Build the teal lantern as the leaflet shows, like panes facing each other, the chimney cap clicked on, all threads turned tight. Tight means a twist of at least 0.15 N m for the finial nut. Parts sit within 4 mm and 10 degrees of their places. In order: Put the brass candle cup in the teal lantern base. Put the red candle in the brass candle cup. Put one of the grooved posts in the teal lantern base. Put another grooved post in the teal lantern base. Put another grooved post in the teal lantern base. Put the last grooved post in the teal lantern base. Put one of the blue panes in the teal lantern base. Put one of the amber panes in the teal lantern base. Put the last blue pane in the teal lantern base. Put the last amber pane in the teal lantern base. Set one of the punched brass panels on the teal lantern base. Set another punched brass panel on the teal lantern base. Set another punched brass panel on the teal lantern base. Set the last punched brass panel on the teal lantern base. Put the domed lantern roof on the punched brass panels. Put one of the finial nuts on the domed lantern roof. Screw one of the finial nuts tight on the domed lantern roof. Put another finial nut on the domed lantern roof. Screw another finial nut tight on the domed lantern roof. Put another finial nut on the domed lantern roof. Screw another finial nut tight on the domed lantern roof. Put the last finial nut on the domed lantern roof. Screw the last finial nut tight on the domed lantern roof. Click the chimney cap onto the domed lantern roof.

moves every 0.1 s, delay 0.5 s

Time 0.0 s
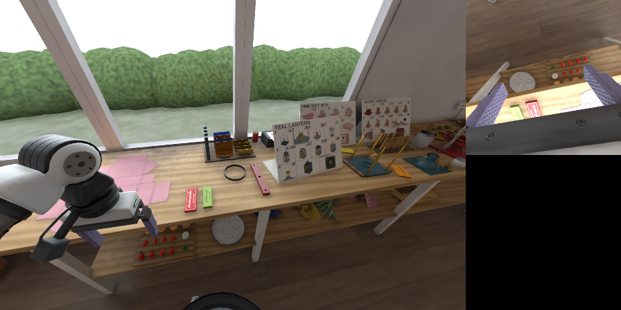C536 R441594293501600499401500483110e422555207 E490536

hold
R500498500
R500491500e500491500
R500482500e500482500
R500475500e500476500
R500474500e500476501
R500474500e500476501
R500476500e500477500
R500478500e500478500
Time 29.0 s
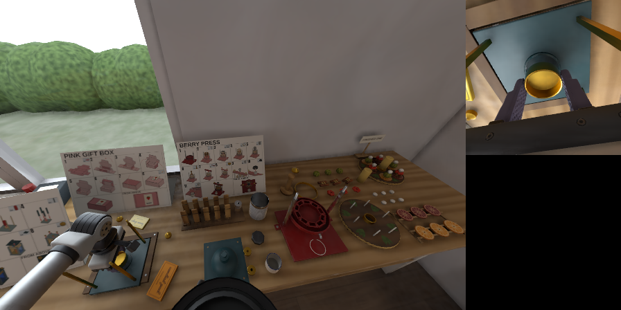C539 R404658296487599498516500401049e417578210 E493539

R499510500
hold
R500500500
hold
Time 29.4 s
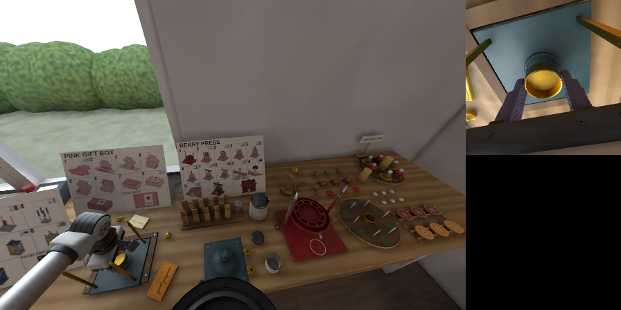C539 R403658296487599498516500401049e417579210 E493539

hold
R501500500
R502500500
hold
hold
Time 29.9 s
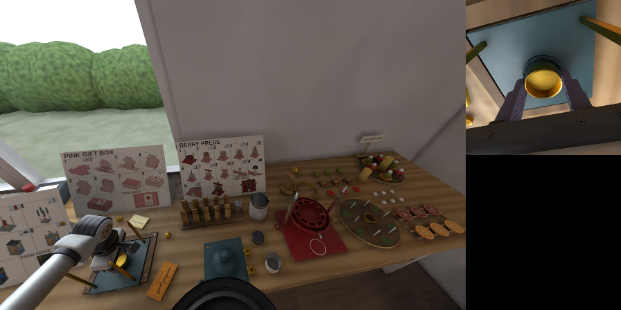C539 R403661296487599498516500401049e417581210 E493539

hold
R500504501
R500507501
hold
R500502500
hold
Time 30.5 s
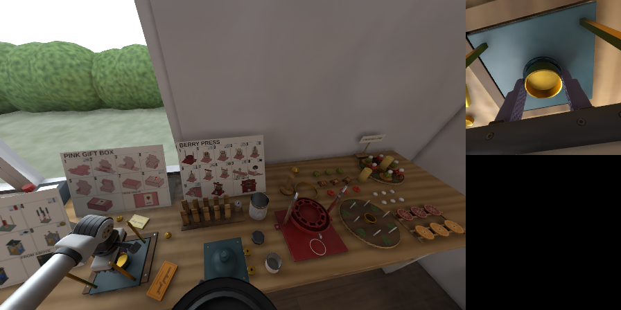C539 R404661296487599498516500401049e417581210 E493539

hold
R500501500500500500513
hold
hold
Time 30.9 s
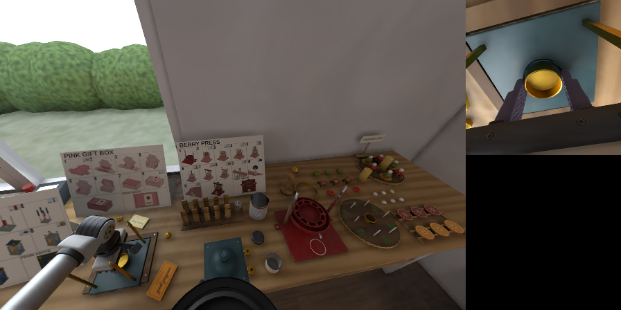C539 R404663296487599498516500401049e417582211 E493539

hold
hold
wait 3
R500487500
R500473500
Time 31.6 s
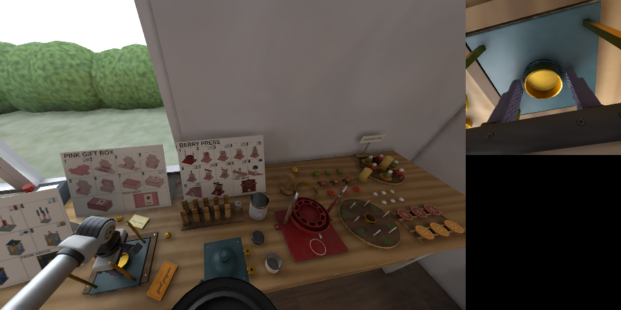C539 R404664296487599498516500401062e417582211 E493539

R500458500
R500449500
R500444500e505473494
R501442500e505474496
R501442500
R502442502500500500506
